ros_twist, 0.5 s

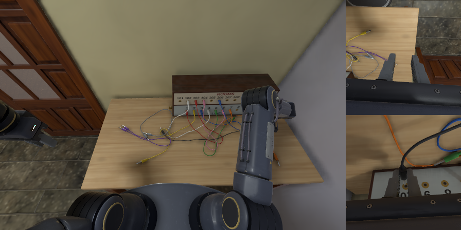R 577 -527 73, 49 2 -87, -4 100 1, 12. L 241 389 384, 10 -1 -99, 4 100 -1, 29. Base. Head 0 52. Camera 47 0 773, 61 0 -79, 0 -100 0

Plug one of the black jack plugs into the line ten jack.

right_twist: {linear: {x: 0.004, y: 0.000, z: -0.003}, angular: {x: 0.00, y: 0.00, z: 0.00}}
right_gripper: {position: 0.000}
left_twist: {linear: {x: 0.000, y: 0.000, z: 0.000}, angular: {x: 0.00, y: 0.00, z: 0.00}}
left_gripper: {position: 0.029}
cmd_vel: {linear: {x: 0.000, y: 0.000}, angular: {z: 0.000}}
head: {pan: 0.00, tilt: 0.00}
